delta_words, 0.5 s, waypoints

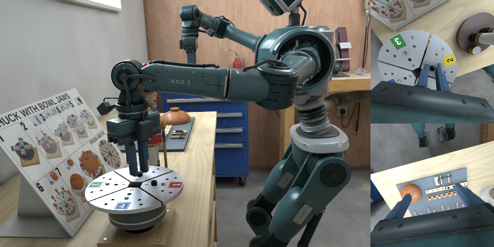R 22 120 1298, 0 100 0, -13 0 -99, 110. L -120 276 657, 0 100 -1, 70 0 71, 18. Base. Camera 403, -1 26 97, 100 6 0

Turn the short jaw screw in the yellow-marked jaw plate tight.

R right 0 L right 0 cw 11 close 17 B500500500
